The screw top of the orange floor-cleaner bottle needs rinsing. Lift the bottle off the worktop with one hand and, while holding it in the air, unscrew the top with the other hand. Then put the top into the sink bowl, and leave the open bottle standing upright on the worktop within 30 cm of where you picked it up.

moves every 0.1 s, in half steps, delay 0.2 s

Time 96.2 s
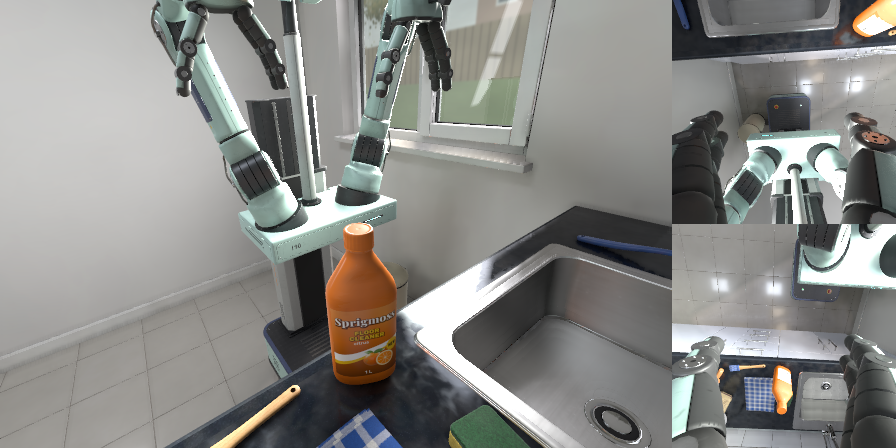C524 R453496411500600500582500557152t500408677i515590678m485590678e404462476 L543503434500600500418500443152t500592677i515409678m485409678e550462518

hold
R501508492502506496500t500504500i500497500m500497500 L499500496500512500500t500496500i500504500m500504500
R500518479502514490500t500507500i500493500m500493500 L496502493500528500500t500493500i500508500m500508500
R501534462504524480500t500510500i500490500m500490500 L494506484500550500500t500490500i500510500m500510500
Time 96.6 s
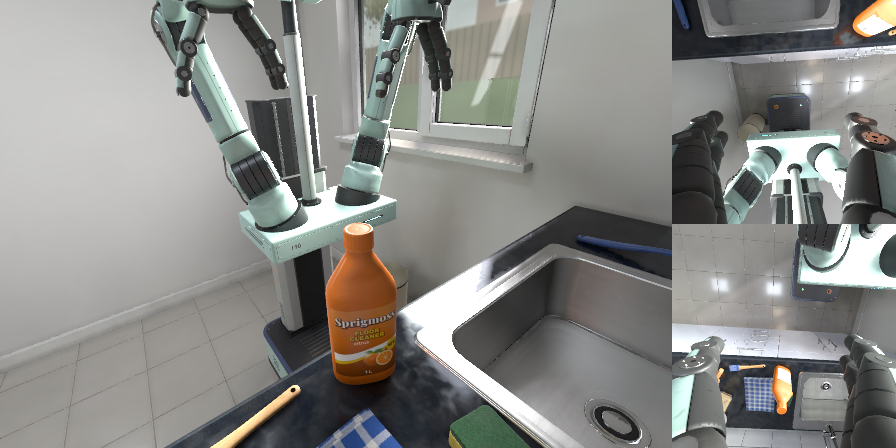C524 R454496411501600500583499555152t500409677i515589678m485589678e404462476 L543503434500600500416500446152t500591677i515410678m485410678e550462518

R501548449506534474500t500510500i500490500m500490500 L490508477500572500500t500490500i500510500m500510500
R502556441510540468500t500509500i500490500m500490500 L488508474500582500500t500491500i500510500m500510500
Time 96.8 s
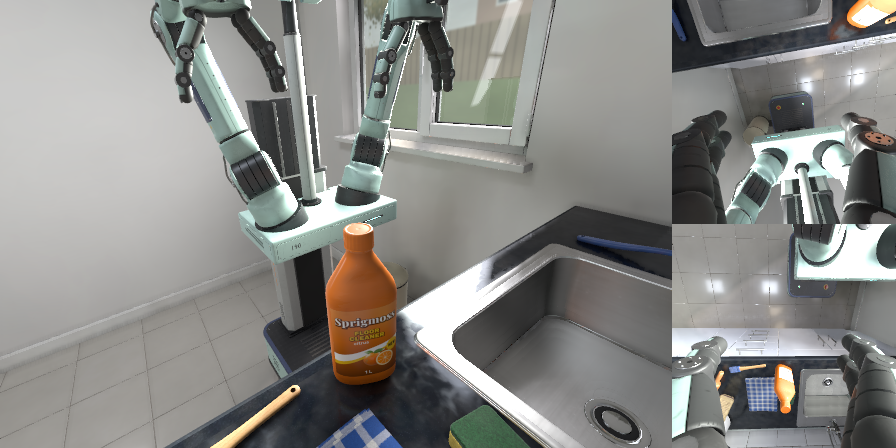C524 R454500407507600501587493548145t500415677i515583679m485583679e404462476 L542504433500600500408500461145t500585677i515417678m485417678e550463517

R502558438512542468500t500507500i500490500m500490500 L488508474500586500500t500493500i500510500m500510500
R502558438515542469500t500506499i500490499m500490499 L488508474500586500500t500494500i500511500m500511500
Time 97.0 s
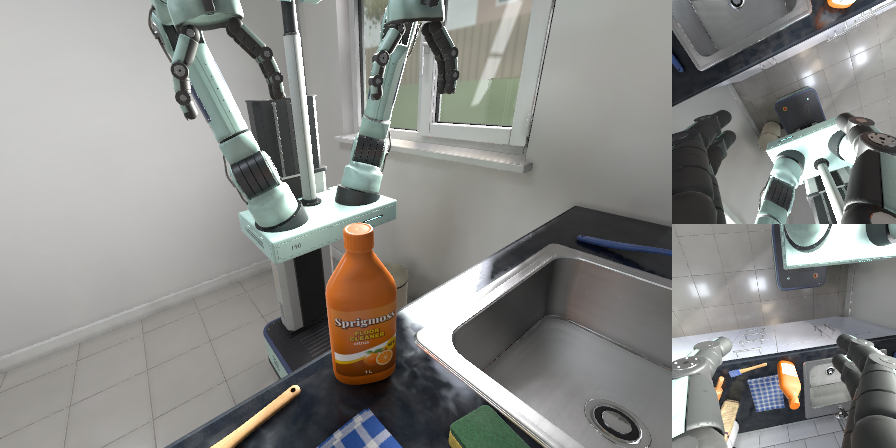C524 R454506401519598503592481535132t500422677i515577679m485577679e404462475 L541505430500600500400500491132t500579677i515424678m485424678e550463513

R502558438515542469500t500506499i500490499m500490499 L488510474500586500500t500494500i500511500m500511500
R503560436518542469500t500506500i500490500m500490500 L488508474498586501500t500493500i500511500m500511500
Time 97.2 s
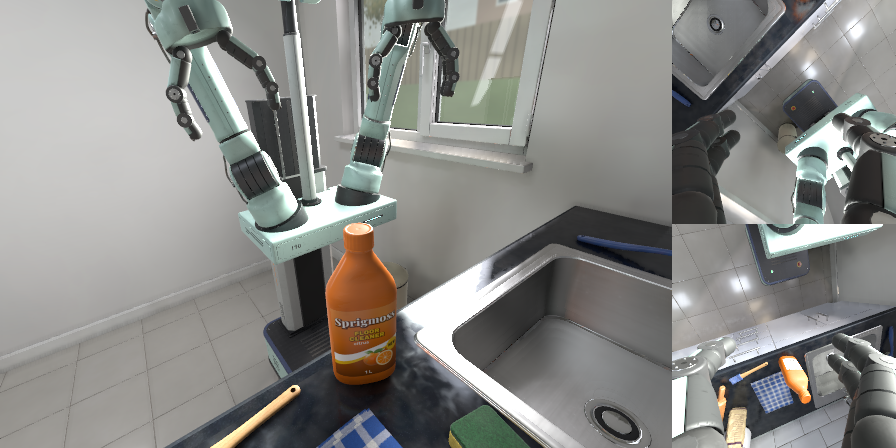C524 R455512394530595505593469519122t500426677i515570678m485570678e404462473 L540506427500600500403500523122t500575677i515430678m485430678e549464510

R502560438521540469500t500507500i500496500m500496500 L489508475498586501500t500493500i500511500m500511500
R502560438524538469500t500508500i500496500m500496500 L489508475500586500500t500492500i500511500m500511500
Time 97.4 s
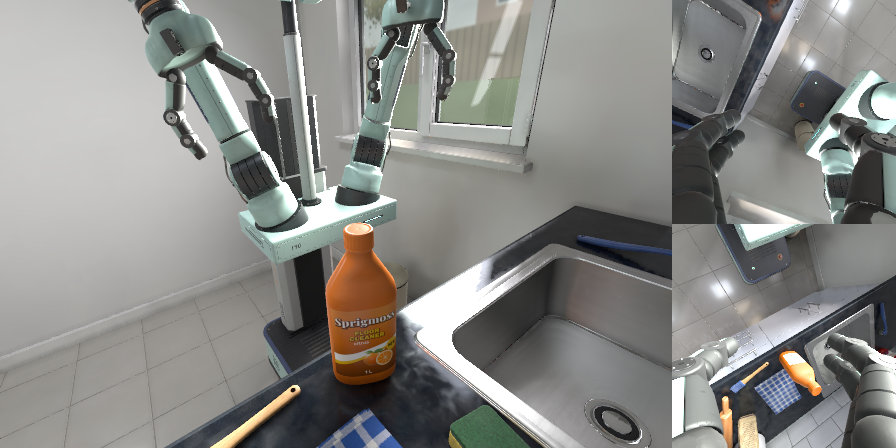C524 R455518388542591506591458502112t500429676i515564678m485564678e405462469 L538507424500600500415500552111t500571677i515437678m485437678e549465508

R502560438525536471500t500500501i500496500m500496500 L488508474500586500500t500492500i500510500m500510500
R502560438528534471500t500511501i500487500m500487500 L488508474500586500500t500491500i500505500m500505500
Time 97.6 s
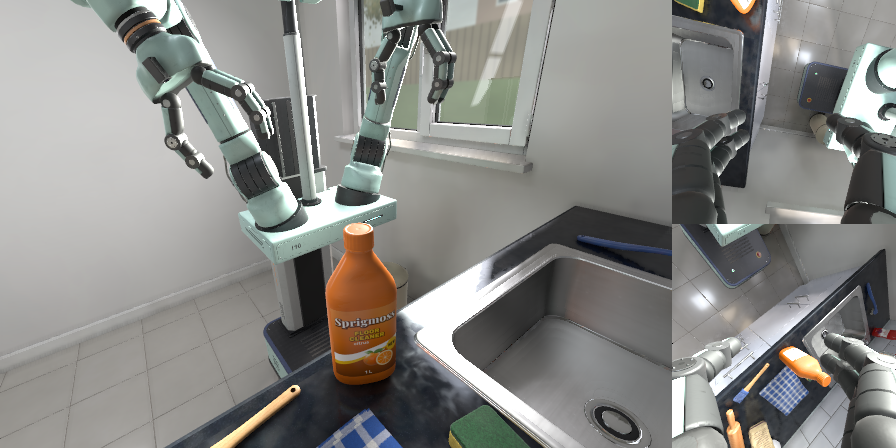C524 R456524381552585507585449486106t500434677i515562678m485562678e405462463 L537507422500600500436500577101t500566677i515443678m485443678e549466505

R503560439531534471500t500499500i500499500m500499500 L488508474500586500500t500491500i500503500m500503500
R505562438532532473500t500503499i500503500m500503500 L489508475500584500500t500491500
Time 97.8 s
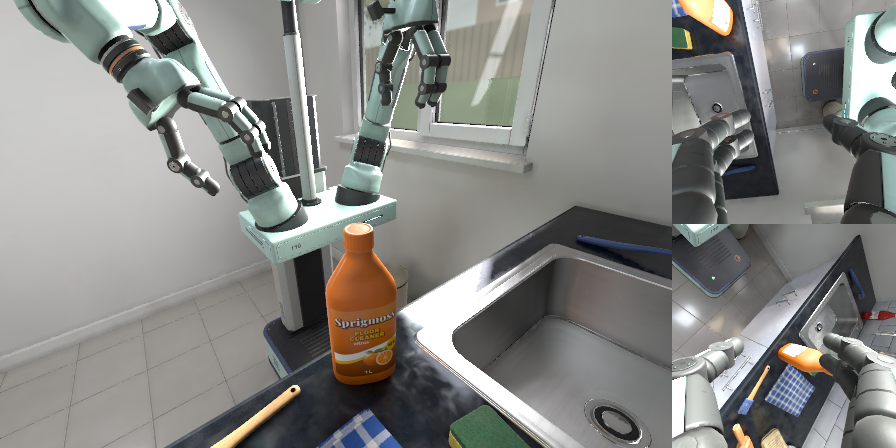C524 R456530374562578509576443470101t500435678i515558678m485558678e406464456 L536508419500600500463500593090t500561677i515448678m485448678e549468502

R503562436533530471500i500506500m500506500 L488508474500586500500t500499500i500505500m500505500
R503560439535528473500 L488508474500586500500t500489499i500513499m500513499
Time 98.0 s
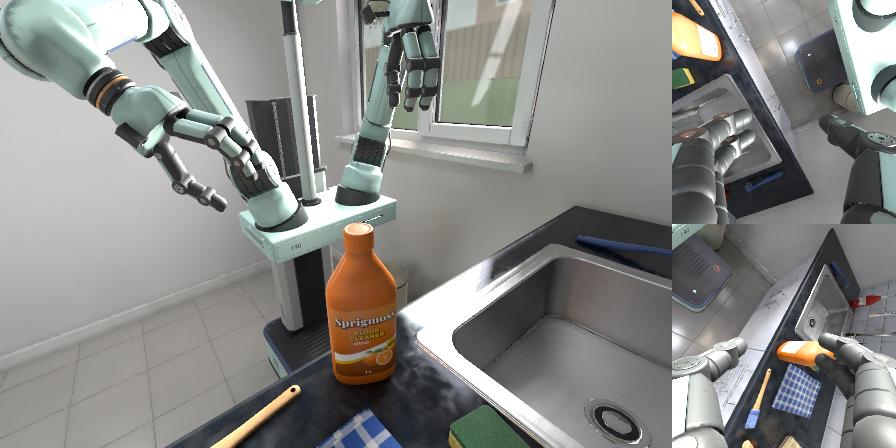C524 R457537368571570510566440455098t500437677i515558678m485558678e407466447 L534509416500600500494500600084t500556677i515449678m485449678e549469499

R503558442535526473500 L489508475500584500500t500499500i500500499m500500499
R506558442536524474500 L490508477500582500500t500498500i500496500m500496500
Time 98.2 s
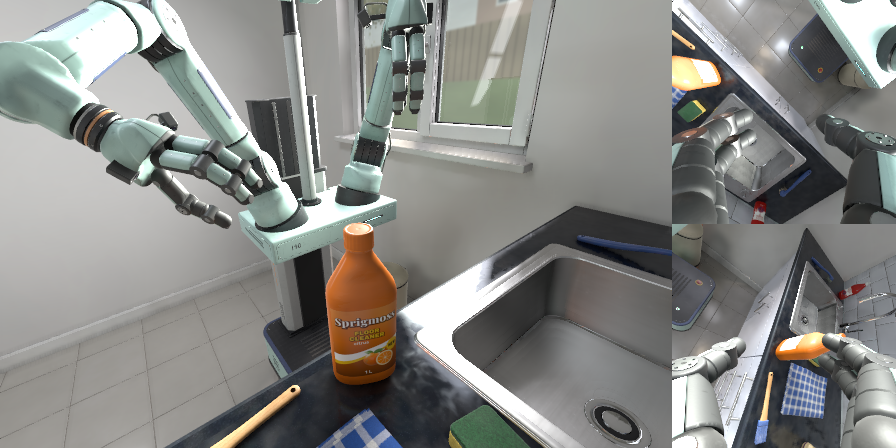C524 R457543361579561511554441440100t500438677i515560678m485560678e407470437 L533510413500600500526500597078t500554677i515453678m485453678e548471495

R507560444539522475500 L489508475500580500500t500502500
R513560444539520475500 L488508474500582500500
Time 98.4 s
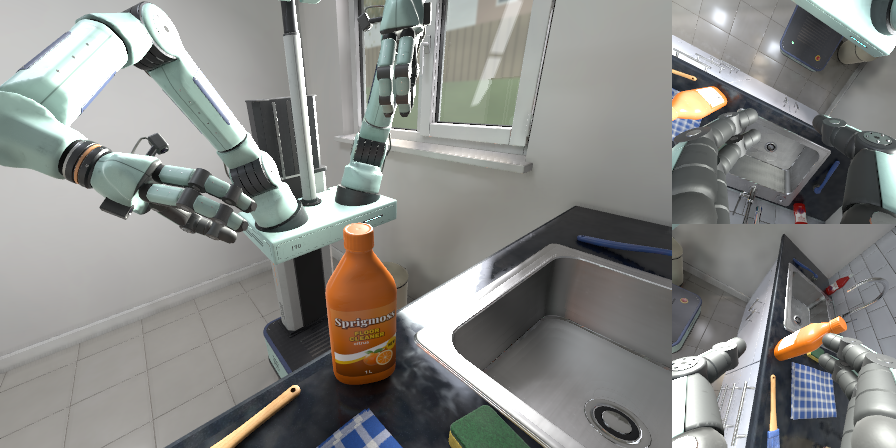C524 R458549355585551511543445428100t500438677i515560678m485560678e407475427 L532511411500600500554500584076t500551677i515453678m485453678e547472492

R517560446539516475500 L489508475500582500500i500499500m500499500
R523560454540514473500 L490508477500582500500e501520470
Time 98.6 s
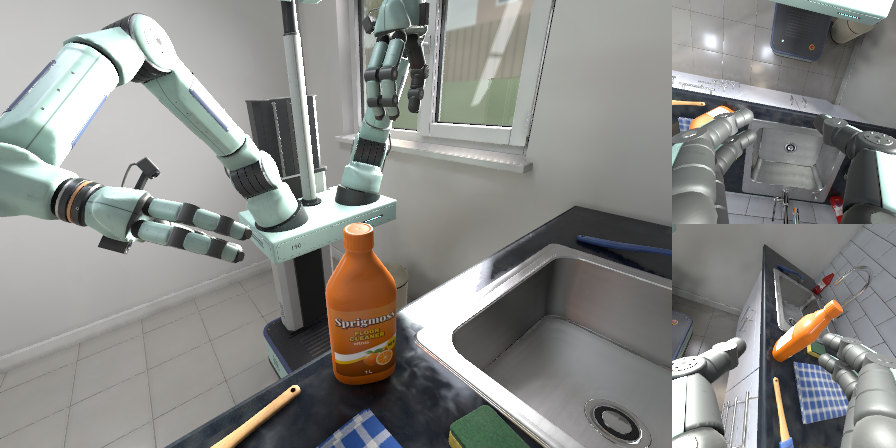C524 R459555349590541512532453418100t500438677i515560678m485560678e407482417 L531512408500600500576500565079t500552677i515450678m485450678e546474489

R533558459542512475500 L490506477498580501500e502520469
R538558465540512476500 L490508477500578500500e495520473
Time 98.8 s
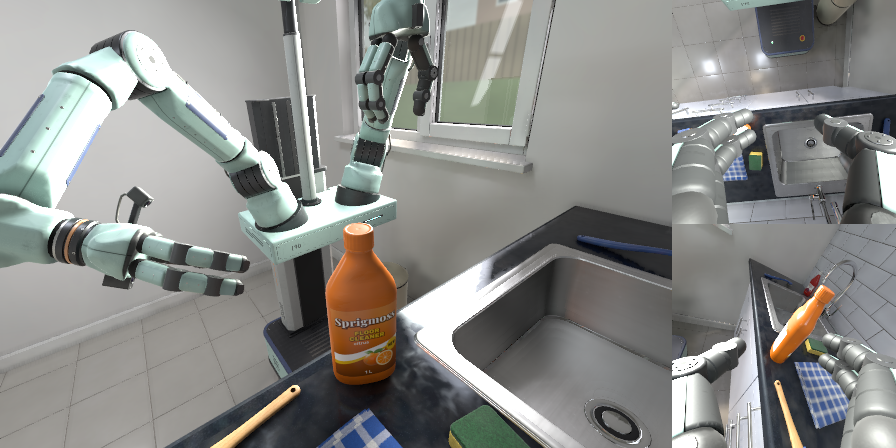C524 R462561344594530513524463410100t500438677i515560678m485560678e407491408 L529513405500600500592500539080t500552677i515450678m485449678e546476486

R547554475540508476500 L489508478500578500500
R554548483540506476500 L489508478500576500500
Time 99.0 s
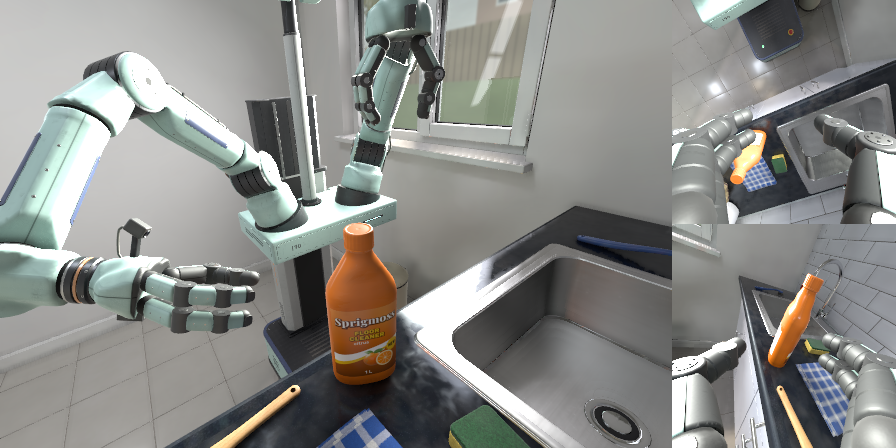C524 R466567339597520513518476405100t500438677i515560678m485560678e407499400 L529514403500600500599500511080t500552677i515449678m485449678e546478483

R550538491534504481500 L492506481500564500500
R541526499525504486500 L494504484500550500500
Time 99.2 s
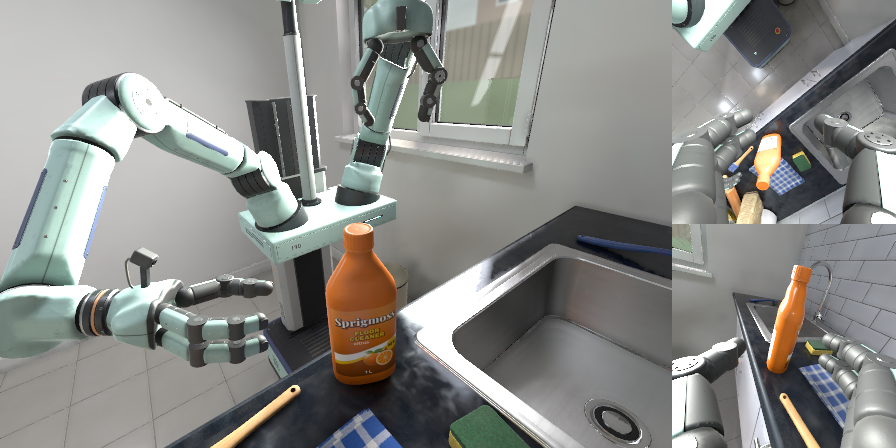C524 R471572337599509513514489402100t500438677i515560678m485560678e409507394 L527514400500600500598500482080t500552677i515449678m485449678e544479480

R524512503513502491500 L496502493500530500500
R510504502
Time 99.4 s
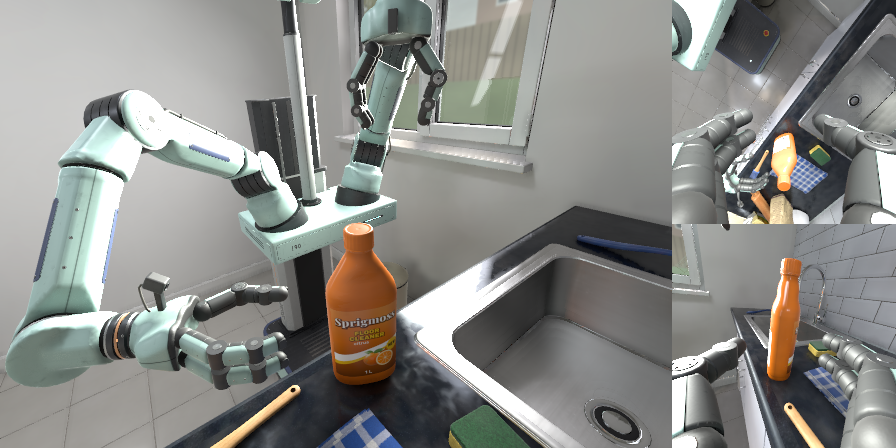C524 R476575337599502513513498401100t500438677i515560678m485560678e410512391 L526515398500600500593500464080t500552677i515449678m485449678e542481478

hold
hold
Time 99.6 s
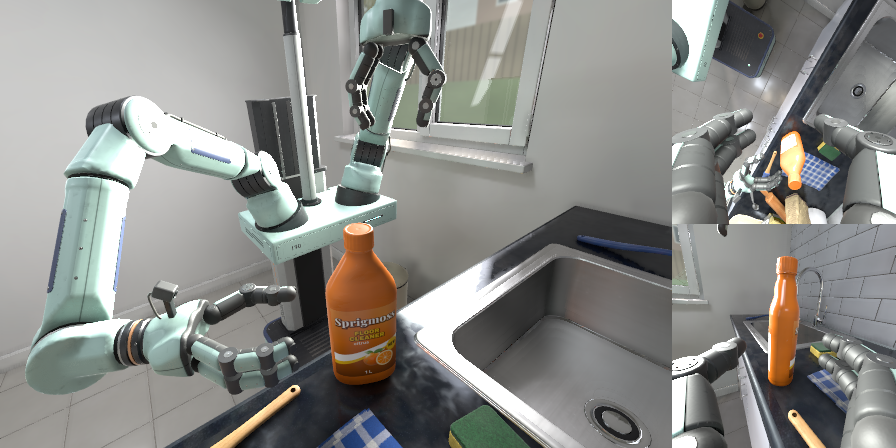C524 R477576337599500513513500401100t500438677i515560678m485560678e411513391 L526515398500600500591500459080t500552677i515449678m485449678e542481478

R518498506 Lt500499500i500501500m500501500
R540498510 Lt500495500i500505500m500505500
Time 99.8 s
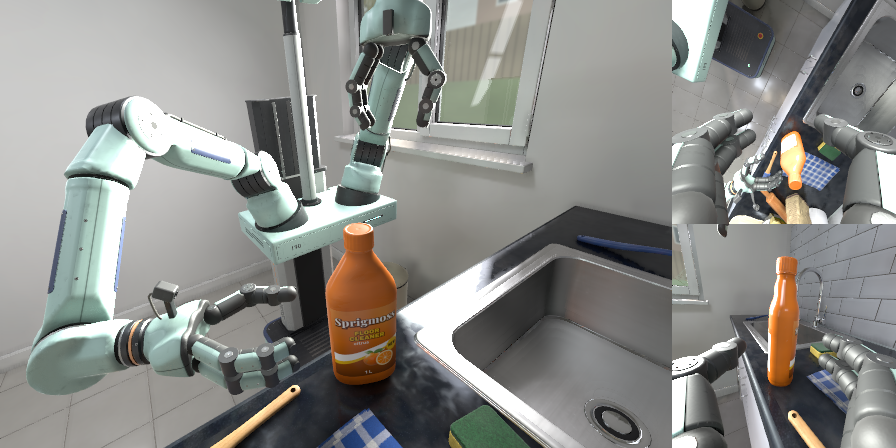C524 R477576337599500513513500401100t500438677i515560678m485560678e411513391 L526515398500600500591500459080t500552677i515449678m485449678e542481478

R567498514 Lt500492500i500508500m500508500
R584498515t500504500i500498500m500498500 Lt500489500i500511500m500511500
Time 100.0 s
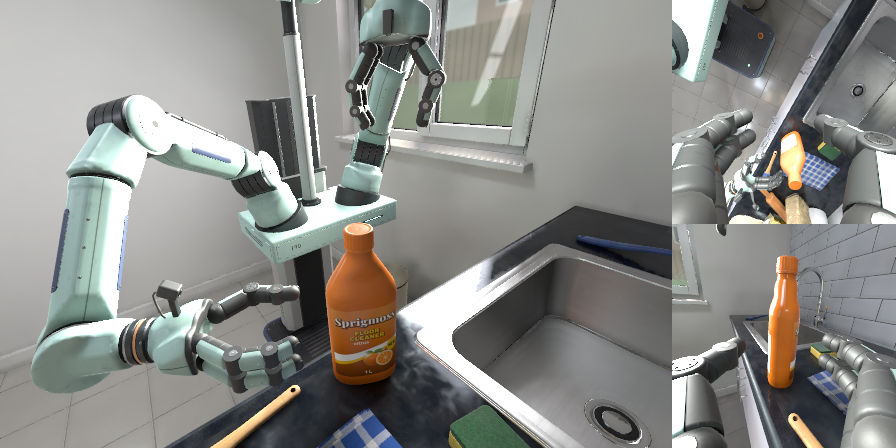C524 R481576338599500513513500401100t500438677i515560678m485560678e413512391 L526515398500600500591500459078t500551677i515450678m485450678e542481478

R592500515t500507500i500495500m500495500 Lt500497500i500503500m500503500
R593500513t500510500i500491500m500491500 Lt500487497i500510498m500510498
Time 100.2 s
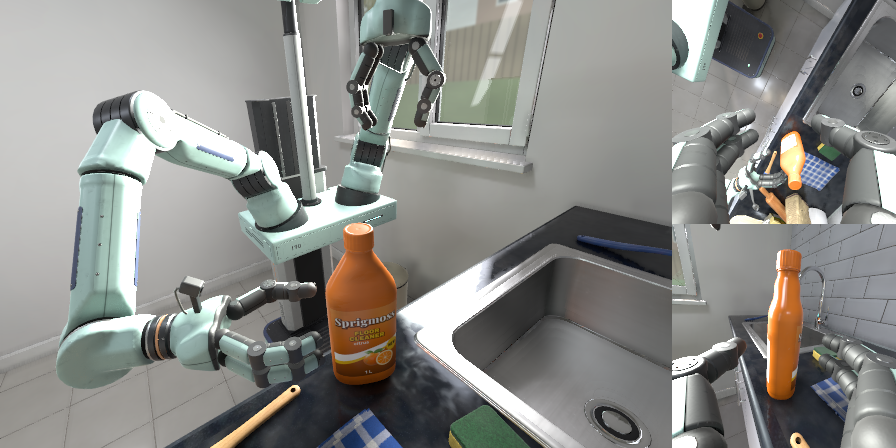C524 R490575339599500513513500401099t500439677i515560678m485560678e417510391 L526515398500600500591500459066t500544677i515456678m485456678e542481478

R590500512t500510500i500489500m500489500 Lt500498500i500502500m500502500
R581500512i500488500m500488500 Lt500497500i500503500m500503500
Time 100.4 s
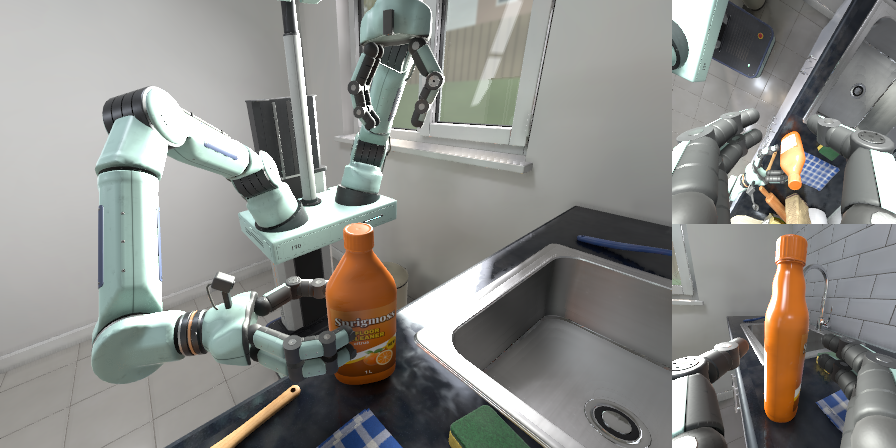C524 R500576341599500513513500401089t500444677i515556678m485556678e422510390 L526515398500600500591500459060t500541676i515459678m485459678e542481478

R566500512t500506500i500488500m500488500 Lt500489498i500510499m500510499
R550500509500500500500t500507500i500488500m500488500 Lt500501500i500501500m500501500
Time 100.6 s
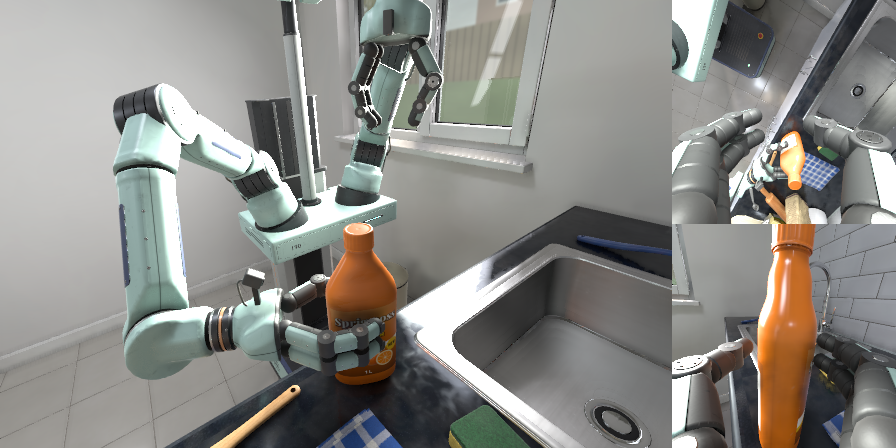C524 R509576342599500513513500401077t500450677i515549678m485549678e426509390 L526515398500600500591500459054t500538676i515462678m485462678e542481478

R536498506t500509500i500489500m500489500
R523500502t500511500i500489500m500489500
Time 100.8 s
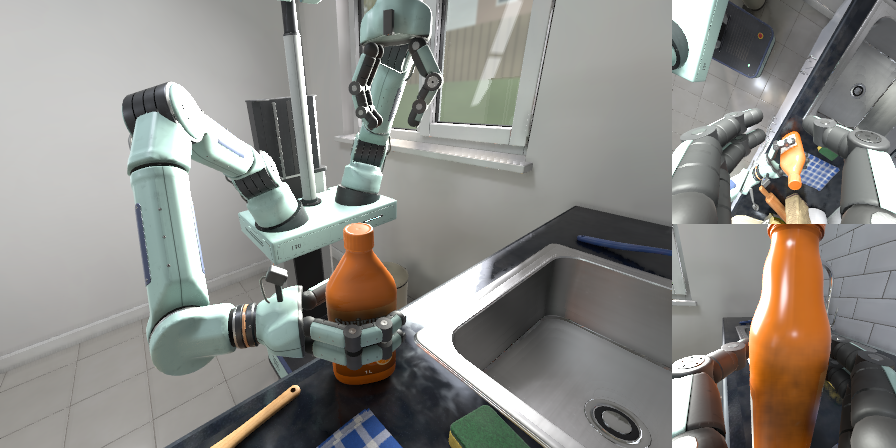C524 R515576343599500513513500401066t500453677i515542678m485542678e429509390 L526515398500600500591500459043t500532675i515467677m485467677e542481478

R510498502t500511500i500488500m500488500
Rt500512500i500488500m500488500
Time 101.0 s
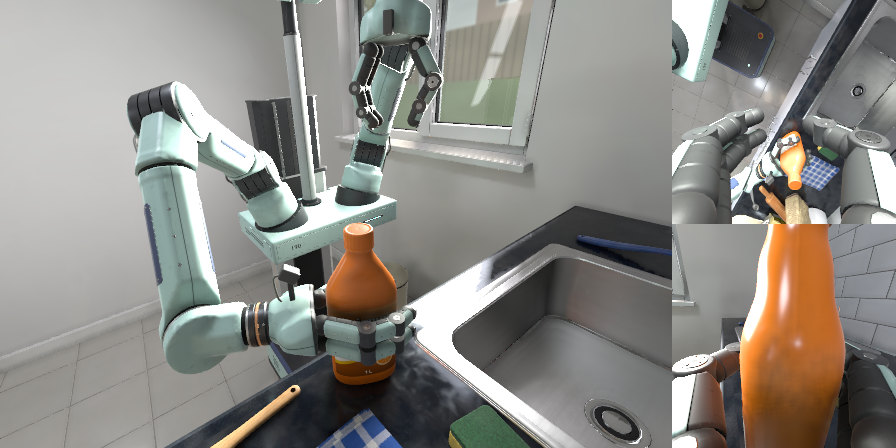C524 R518576343599500513513500401054t500459677i515536678m485536678e430509390 L526515398500600500591500459052t500538676i515464678m485463678e542481478

R500498500t500512500i500488500m500488500
Rt500512500i500489500m500489500
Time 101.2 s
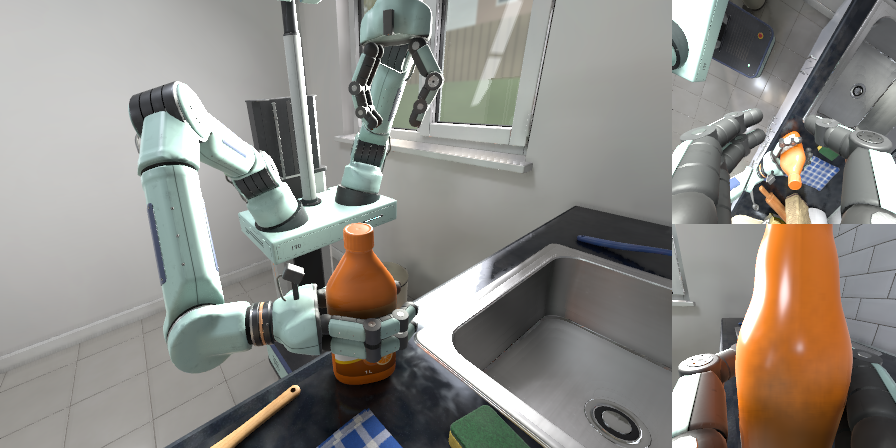C524 R518575343599500513513500401040t500466677i515528678m485528678e430509390 L526515398500600500591500459053t500539676i515463678m485463678e542481478

Rt500511500i500495500m500495500
Rt500505500i500495500m500495500
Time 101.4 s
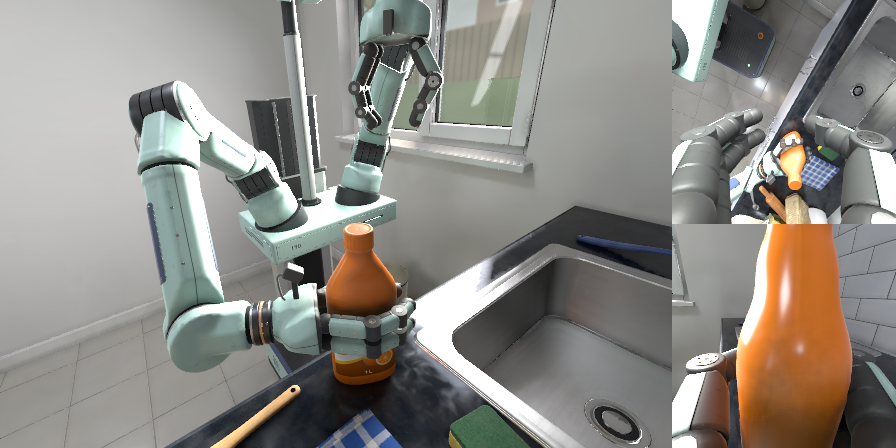C524 R518575343599500513513500401025t500474677i515522678m485522678e430509390 L526515398500600500591500459054t500539676i515463678m485463678e542481478

Rt500499500i500495500m500495500
Ri500495500m500495500
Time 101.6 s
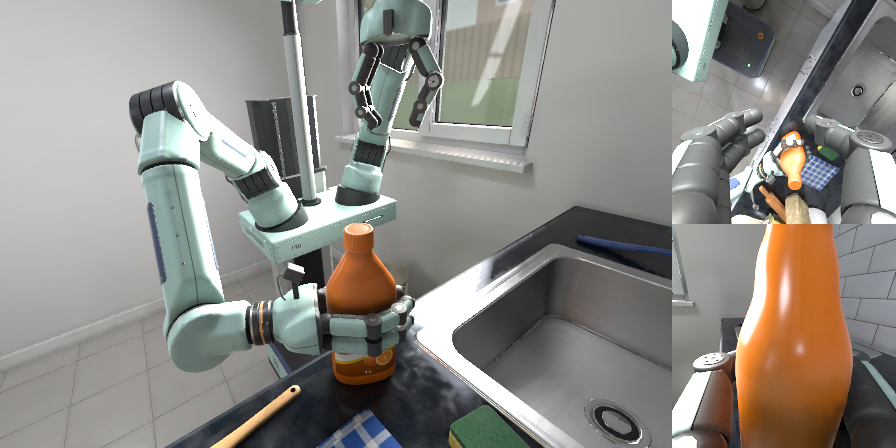C524 R518575343599500513513500401019t500478677i515519678m485519678e430509390 L526515398500600500591500459054t500539676i515463678m485463678e542481478

R500500500500498500500i500494500m500494500
Ri500501500m500494500
